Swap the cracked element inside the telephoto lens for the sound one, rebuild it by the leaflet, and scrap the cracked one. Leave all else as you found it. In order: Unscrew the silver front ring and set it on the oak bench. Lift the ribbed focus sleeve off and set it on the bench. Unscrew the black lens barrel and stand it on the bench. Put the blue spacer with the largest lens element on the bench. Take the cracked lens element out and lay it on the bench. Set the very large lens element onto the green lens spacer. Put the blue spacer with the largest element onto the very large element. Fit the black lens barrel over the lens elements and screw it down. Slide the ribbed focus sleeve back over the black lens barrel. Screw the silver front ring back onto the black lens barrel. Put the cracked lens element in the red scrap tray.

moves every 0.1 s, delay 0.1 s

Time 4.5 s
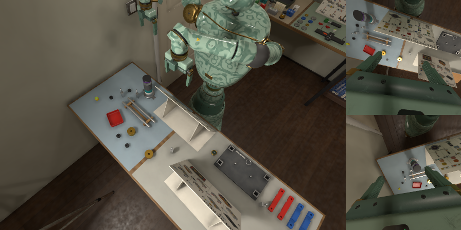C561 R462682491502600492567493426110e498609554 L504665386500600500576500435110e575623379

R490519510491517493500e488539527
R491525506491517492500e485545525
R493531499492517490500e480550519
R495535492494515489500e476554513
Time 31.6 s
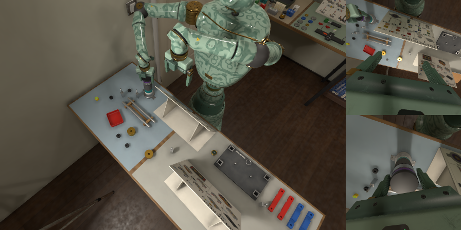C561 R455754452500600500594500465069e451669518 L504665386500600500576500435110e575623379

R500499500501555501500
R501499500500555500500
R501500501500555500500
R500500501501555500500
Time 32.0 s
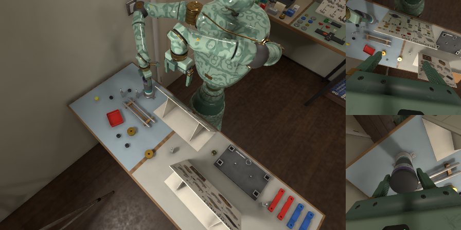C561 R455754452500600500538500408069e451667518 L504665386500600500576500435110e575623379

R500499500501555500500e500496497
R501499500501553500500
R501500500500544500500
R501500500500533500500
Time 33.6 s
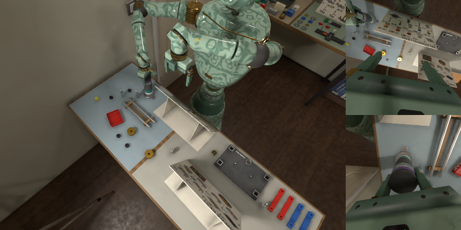C561 R455754452500600500463500407059e451666517 L504665386500600500576500435110e575623379

R501500501499444500500
R501500501499444500500
R501500501498444500500e500501502
R501500501498444499500
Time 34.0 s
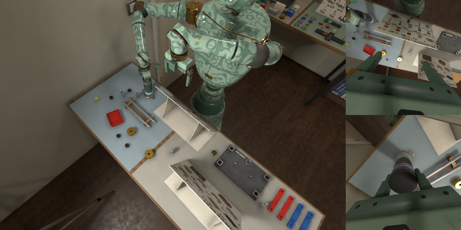C561 R455754451500600501542501409059e451667517 L504665386500600500576500435110e575623379

R501500501499443499500
R501500502499444499500
R500500502499449499500
R500500502499457500500
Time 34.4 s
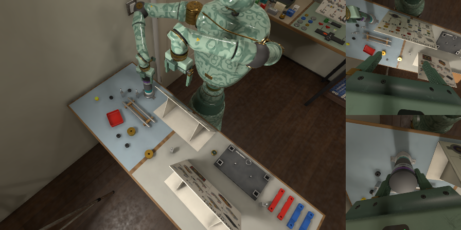C561 R455754451500600500595500470059e451668518 L504665386500600500576500435110e575623379

R500498502500474500500
R500497502
R500497501
hold
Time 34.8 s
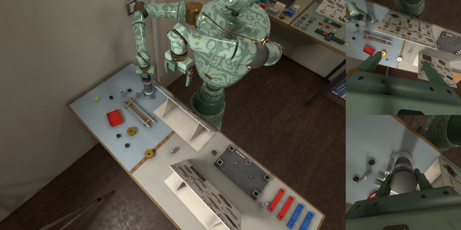C561 R455753451500600500600500501059e452669519 L504665386500600500576500435110e575623379

R500498501500500500500
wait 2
R500489501
R500478502
R498471505
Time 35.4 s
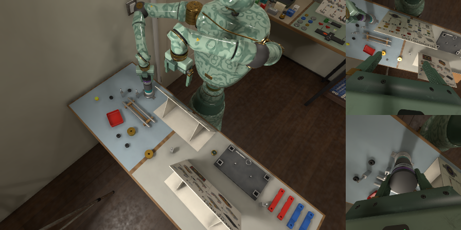C561 R455752452500600500600500502059e452668519 L504665386500600500576500435110e575623379

R495472509
R489487520500502500500
R484505530
R480518537500502500500
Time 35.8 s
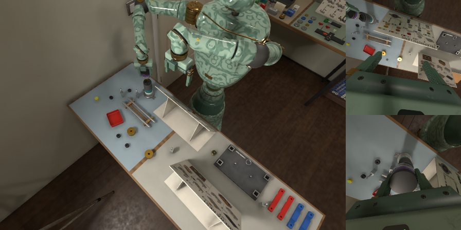C561 R453742456500600500600500500059e453665527 L504665386500600500576500435110e575623379

R479524540500503500500
R479526541500503500500
R479526540500503501500
R479527540500503501500
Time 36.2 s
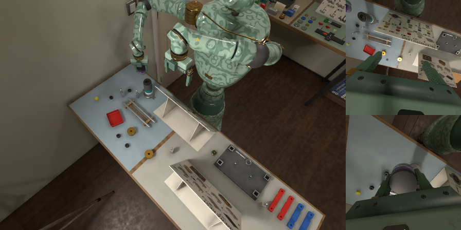C561 R444752473501600500600499497059e458668539 L504665386500600500576500435110e575623379

R479528539
R483531532500502501500
R487534524500502501500
R493538514e494507487
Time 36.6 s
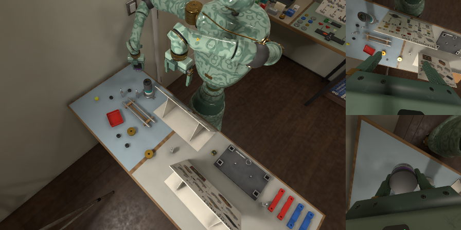C561 R435765489500600500600500493059e461670545 L504665386500600500576500435110e575623379

R497540506e491511479
R499538502e491513477
R500533501
R500523500
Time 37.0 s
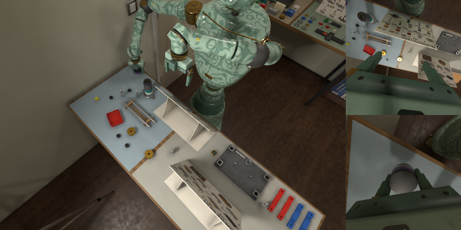C561 R433782493500600500600500493059e458675538 L504665386500600500576500435110e575623379

R501514500
R501506501
hold
hold
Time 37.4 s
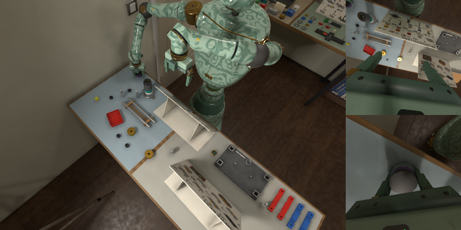C561 R433790493500600500600500493059e457678534 L504665386500600500576500435110e575623379

hold
hold
hold
R501498500
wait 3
R500500500500500500514
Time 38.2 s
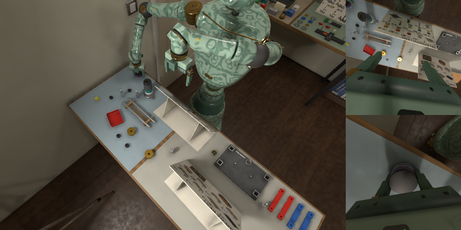C561 R433790493500600500600500493059e457678534 L504665386500600500576500435110e575623379

hold
hold
hold
R501494500
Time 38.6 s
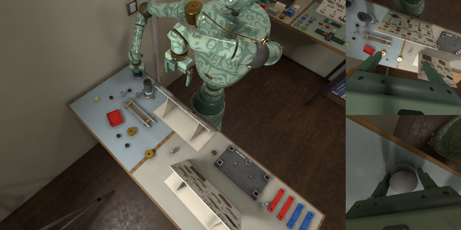C561 R433790493500600500600500493073e457678534 L504665386500600500576500435110e575623379

R501484500
R501472499
R501462498
R503460495500499500507
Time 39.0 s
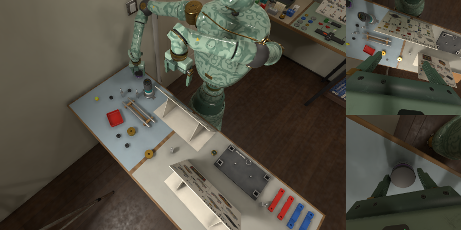C561 R433783493500600500600500493073e458675538 L504665386500600500576500435110e575623379

R506463489500497499500
R509469484501493499500
R512477479501487500500
R515482474500483500500
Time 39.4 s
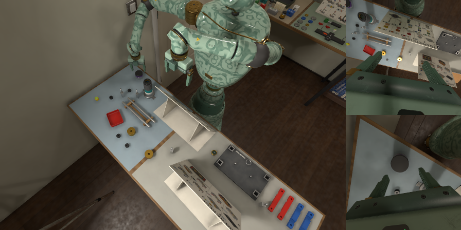C561 R435767489500600500600500498080e460670544 L504665386500600500576500435110e575623379

R517484469500482499500
R518484467500482499500
R519484467500481500500e491496480
R519484467500481500500e491495478
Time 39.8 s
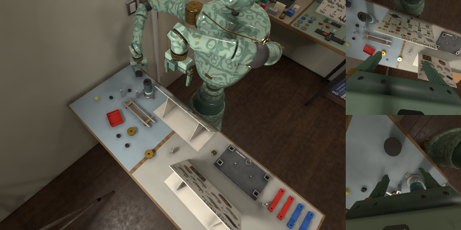C561 R442760476500600500597500524080e457670539 L504665386500600500576500435110e575623379

R518484467500482500500e491495475
R518484467499482500500
R518484468499482499500
R516486472500484499500
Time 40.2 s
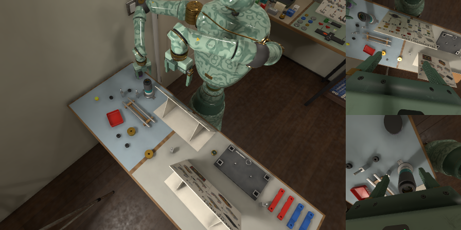C561 R450753462499600500587500550080e454668528 L504665386500600500576500435110e575623379

R512490479500488500500
R508494487500493500500
R504497494
hold
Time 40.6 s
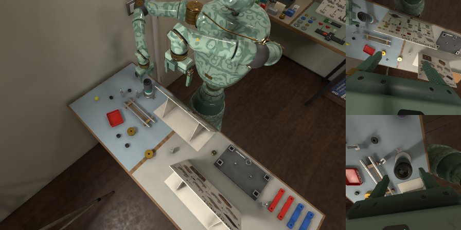C561 R455749452500600500576500565080e452667520 L504665386500600500576500435110e575623379

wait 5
R500500501
hold
hold
hold
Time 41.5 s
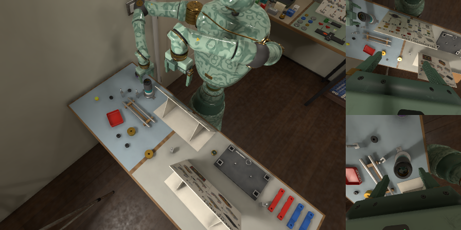C561 R455749452500600500576500565080e452667520 L504665386500600500576500435110e575623379

R500508500
R500518500
R501526500
R500528500
